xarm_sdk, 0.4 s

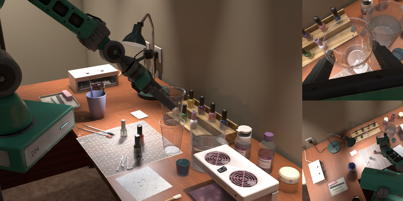R 473 321 206, 64 30 -71, 42 -91 -1, 77. Camera 766 -790 713, -28 87 -40, 95 30 -1
arm.set_servo_cartesian([473.3, 320.8, 205.7, -179.4, -45.1, 24.7])
arm.set_gripper_position(597)

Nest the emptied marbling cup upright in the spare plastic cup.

arm.set_servo_cartesian([472.8, 321.9, 152.2, -179.3, -45.3, 24.6])
arm.set_gripper_position(572)
